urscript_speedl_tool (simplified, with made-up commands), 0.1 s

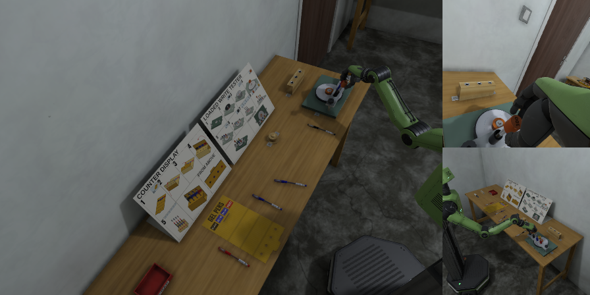R 476 1117 1165, -28 94 19, -9 -22 97, 31, tips 14 23 125, 24 70 126, 6 70 125, -10 42 59. Base. Camera 1294, -9 80 59, 99 11 0

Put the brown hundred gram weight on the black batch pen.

speedl(in_tool([0.000, 0.000, 0.000, 0.00, 0.00, 0.00]), a=5)
rq_move(167)
set_thumb([0.000, 0.000, 0.000])
set_index([0.000, 0.000, 0.000])
set_middle([0.010, 0.004, -0.008])
set_ring([0.000, 0.008, 0.013])
set_base([0.000, 0.000, 0.00])
